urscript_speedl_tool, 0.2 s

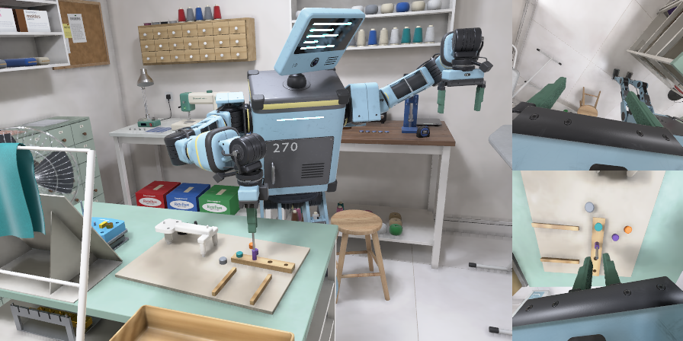R -33 456 934, 0 100 0, 10 0 99, 20. L 639 234 1254, 0 100 0, -100 0 -7, 110. Base. Camera 1460, -2 31 95, 100 5 0

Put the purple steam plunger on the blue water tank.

speedl(in_tool([-0.001, 0.000, 0.030, 0.00, 0.00, 0.00]), a=5) # right
rq_move(209) # right
speedl(in_tool([0.000, 0.000, 0.000, 0.00, 0.00, 0.00]), a=5) # left
rq_move(0) # left
set_base([0.000, 0.000, 0.00])
